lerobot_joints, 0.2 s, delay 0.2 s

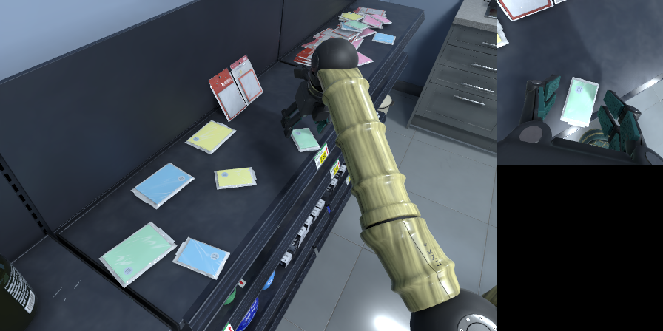R joints 74 -8 -110 105 -77 89 -3, 595 -725 46, 1 -37 -93, -100 -3 0, 77. Torso joints 786. Camera 889 -92 555, -17 -70 -69, -98 21 3
{"j1.pos": 73.9, "j2.pos": -7.7, "j3.pos": -109.6, "j4.pos": 104.6, "j5.pos": -76.7, "j6.pos": 88.9, "j7.pos": -3.4, "grip.pos": 69, "t1.pos": 786.4}

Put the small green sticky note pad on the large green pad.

{"j1.pos": 72.6, "j2.pos": -7.5, "j3.pos": -108.3, "j4.pos": 104.7, "j5.pos": -75.0, "j6.pos": 87.4, "j7.pos": -4.0, "grip.pos": 33, "t1.pos": 787.1}
